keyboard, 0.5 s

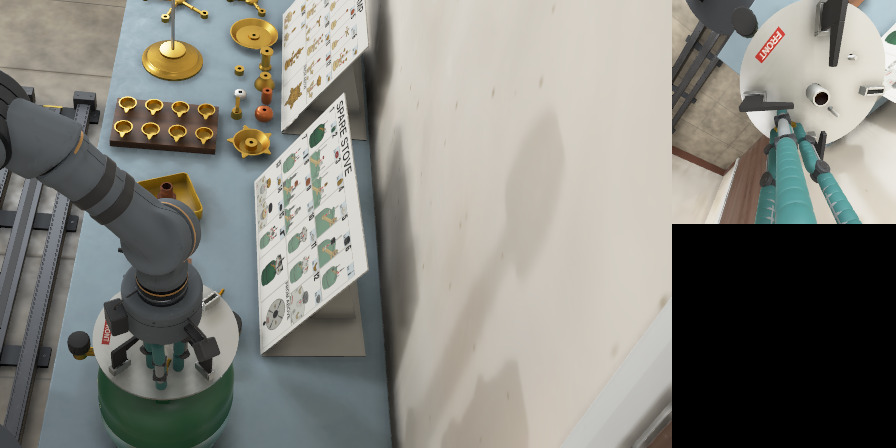R -80 1116 659, 1 100 1, 5 -1 100, 27. Camera 1391, 11 76 65, 99 -15 0

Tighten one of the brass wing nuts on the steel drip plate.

> a1 r20 w1 q12
